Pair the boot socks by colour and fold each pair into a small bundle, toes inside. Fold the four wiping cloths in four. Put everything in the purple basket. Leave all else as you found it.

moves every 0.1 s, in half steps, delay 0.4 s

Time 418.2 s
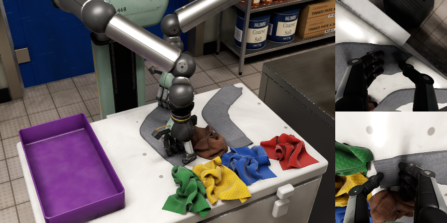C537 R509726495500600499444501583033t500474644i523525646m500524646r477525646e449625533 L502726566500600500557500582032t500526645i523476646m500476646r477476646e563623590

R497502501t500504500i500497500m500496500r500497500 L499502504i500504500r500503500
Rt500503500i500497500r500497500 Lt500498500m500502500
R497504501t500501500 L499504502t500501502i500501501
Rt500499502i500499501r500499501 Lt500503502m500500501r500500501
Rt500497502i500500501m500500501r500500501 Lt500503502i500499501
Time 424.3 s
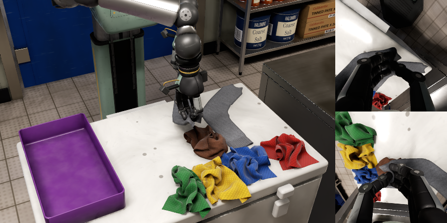C537 R520694507509599495451509587000t500495643i523504645m500512648r477504644e443606535 L516694575500600500556500583000t500507642i523494644m500489646r477494644e573595610

R551498530498502495500 L535498531500498500500e530510546
R534498522498504495500 L526498523
R519502512498504495500 L512504513
R505510504 L502510505
R496522500500500496500 L497524501
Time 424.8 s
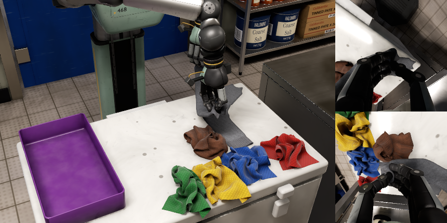C537 R539694518513599492453513587000t500495643i523504645m500512648r477504644e458609543 L530694587500600500555500583000t500507642i523494644m500489646r477494644e584597627

R496534500 L498538499
R497544503499500497500 L497548501
R497548503 L499550502
R497544501499500497500 L499546502
R497538501499500497500 L497540503e500520483
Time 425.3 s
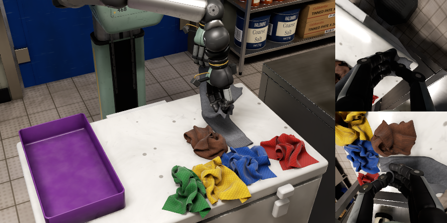C537 R543698520516598491456516588000t500495643i523504645m500512648r477504644e460611544 L533698589500600500554500584000t500507642i523494644m500489646r477494644e588600631

R496528500497500497500 L497530501
R497518501 L504520501
R504510501499500497500 L513510501
R507508503 L522506500
R510508502499500497500 L528506500
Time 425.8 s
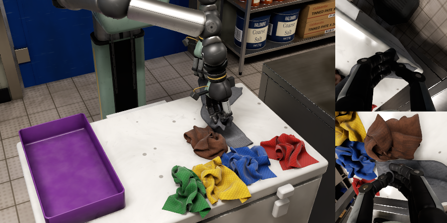C537 R544710520518598489456518588000t500495643i523504645m500512648r477504644e460619541 L534711589500600500554500584000t500507642i523494644m500489646r477494644e589608625

R513508501 L530506501
R513508501499500497500 L532506500
R510506502 L530506499
R509508499499500497500 L528508500
R508508501 L523510500
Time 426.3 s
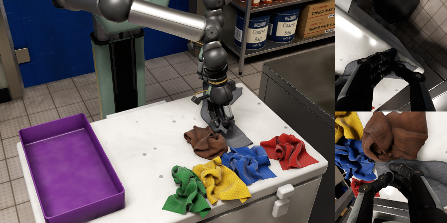C537 R546713520520597489456519588000t500495643i523504645m500512648r477504644e461621542 L539714589500600500554500584000t500507642i523494644m500489646r477494644e591610628

R508510501 L523510500
R508510501 L523510500
R508510501 L523510500
R508508501 L522510500
R506510502 L519510501
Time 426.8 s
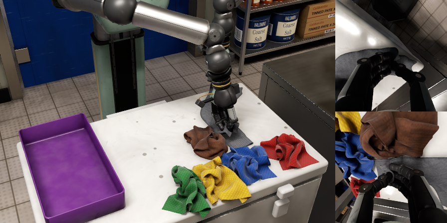C537 R550715520521597488456520588000t500495643i523504645m500512648r477504644e464623543 L547716588500600500554500584000t500507642i523494644m500489646r477494644e594613634

R504512501 L515510499
R504512501 L513510499
R504512501 L513510501
R502512501 L510510502
R502510501 L508510501
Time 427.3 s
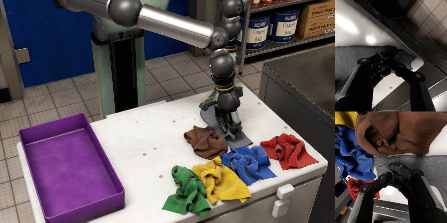C537 R552719520521597488456520588000t500495643i523504645m500512648r477504644e467626546 L554720588500600500554500584000t500507642i523494644m500489646r477494644e596616638

R502508501 L504508500
R499504502
L497500501
Lt500495499
hold
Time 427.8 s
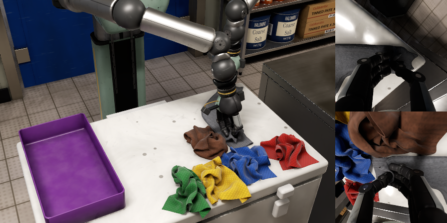C537 R554723519521597488456520588000t500495643i523504645m500512648r477504644e469629548 L557723588500600500554500584000t500507642i523494644m500489646r477494644e597618640

hold
Li500501500m500506498r500501500
Lt500495498m500507498
hold
R496498499t500500499i500504501m500496498r500505501 L499498502t500502500i500496501m500502499r500496501
R497498497t500488501i500513502m500505499r500514502 L500498504t500513502i500486502m500493500r500486502
R499500497t500481502i500519502m500511499r500519502 L500498506t500521502i500481502m500486500r500480502
R499500497t500480502m500512500 L500500506t500520502i500483501m500486500r500483501
R499498497t500487501m500509500r500510501 L502500507
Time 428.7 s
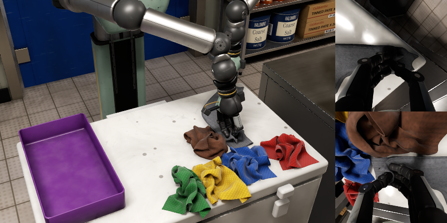C537 R554723519521597488456520588000t500495643i523504645m500512648r477504644e470630548 L558723588500600500554500584000t500506643i523495644m500488647r477495644e597619640

R497498497
R497500497r500502500 L500498504m500498500
R500500496 L500498504
R499498497 L502498507
R499498497 L502500507
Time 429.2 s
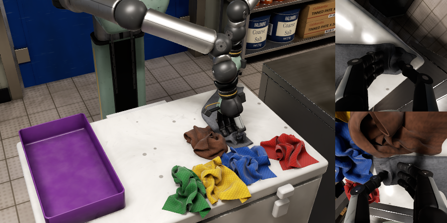C537 R555723518521597488456520588029t500476645i523523647m500523647r477523647e471631549 L559724589500600500554500584033t500526645i523475646m500475647r477475646e598619641

R499498497 L500500506
R499500497 L500500506
R497500497 L500498504
L500498504
R498498499
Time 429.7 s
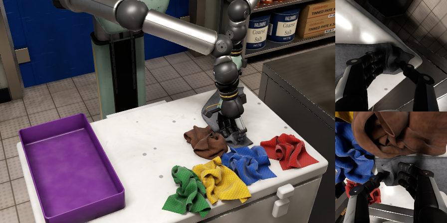C537 R555723517521597488456520588032t500474645i523524647m500524647r477524647e472632550 L559724590500600500554500584036t500528645i523474646m500474647r477474646e598620643

hold
hold
hold
Ri500501499
hold
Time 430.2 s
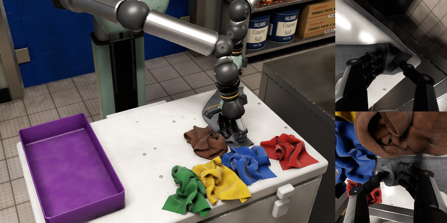C537 R556724516521597488456520588032t500474645i523524647m500524647r477524647e472632550 L560724591500600500554500584036t500528645i523474646m500474647r477474646e598620644

R493498502
hold
Ri500500501
R496498500
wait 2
R495482502 L497496501
R495466502 L497492501
R495458502 L497490501
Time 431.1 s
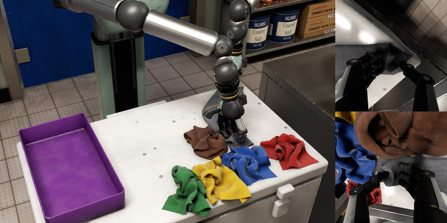C537 R556724516521597488456520588032t500474645i523524647m500524647r477524647e472632550 L560724591500600500554500584036t500528645i523474646m500474647r477474646e598620644

R495458507 L497490501
R494460504 L497492501
R492464503 L497492501
R492466503 L497492501
R492468503 L497492501
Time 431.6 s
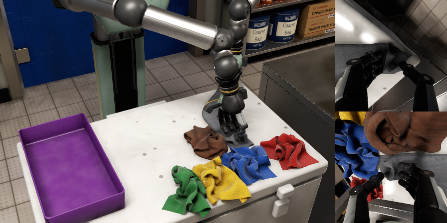C537 R555717516521597488456520588032t500474645i523524647m500524647r477524647e471628549 L560723591500600500554500584036t500528645i523474646m500474647r477474646e598620645

R492474505
R490480505t500499500i500501500m500501500r500501500 L497496501
R488486504501500503500e502488505
R487488501
R484488502503500503500
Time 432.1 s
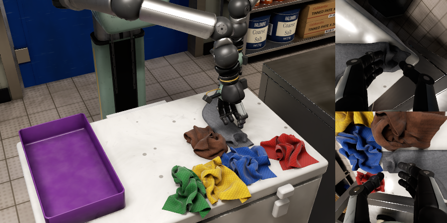C537 R554708517521597488456520588032t500474645i523524647m500524647r477524647e469622548 L560721591500600499554500584036t500528645i523474646m500474647r477474646e598619645

R477492500502502505500
R471492497502502505500
R465492495502500505500
R460490493502500505500
R454490491502500505500
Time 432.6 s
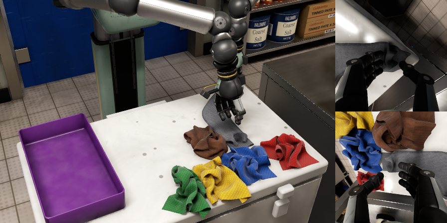C537 R552705517519598489456518588033t500474645i523525647m500525647r477525647e467618548 L560721591500600500554500584036t500528645i523474646m500474647r477474646e598619645

R450492489503502503500
R446494490505502504500
R439494487504500506500
R437492484502500505500
R434492483502502505500
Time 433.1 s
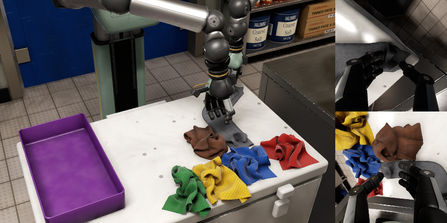C537 R542703515514599491456514589034t500474645i523525647m500525647r477525647e462615544 L560721591500600500554500584036t500528645i523474646m500474647r477474646e598619645

R427494483502502505500
R424496481502500505500
R420494480504500506500
R416494478e443484482
R412496477503500503500e440486483
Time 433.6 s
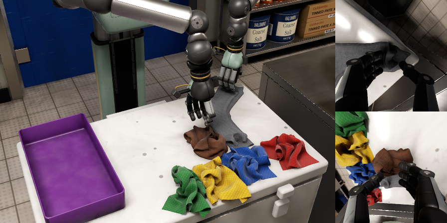C537 R524702510509599494457510590034t500474645i523525647m500525647r477525647e447611535 L560721591500600500554500584036t500528645i523474646m500474647r477474646e598619645

R409496475504502506500
R407496475504502506500
R407498475502500505500
R401498473502500505500
R399496474502500505500
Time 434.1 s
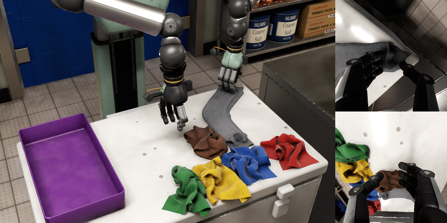C537 R503701505505600496456506590034t500474645i523525647m500525647r477525647e433608531 L560721591500600500554500584036t500528645i523474646m500474647r477474646e598619645

R402498475502502505500
R439498485
R480498497502500501500
hold
hold
